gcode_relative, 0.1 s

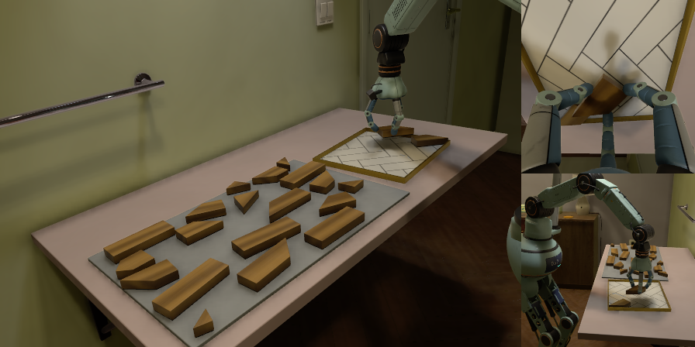R 599 -102 65, -1 0 -100, 99 -16 -1, 50, tips 0 -33 146, 28 17 147, -29 17 146. Base. Camera -378 674 478, 86 -32 -40, -39 -92 -9

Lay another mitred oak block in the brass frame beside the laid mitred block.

G91 G1 X5.8 Y-15.7 Z-2.0 A-0.2 B0.0 C-0.9 S35.9
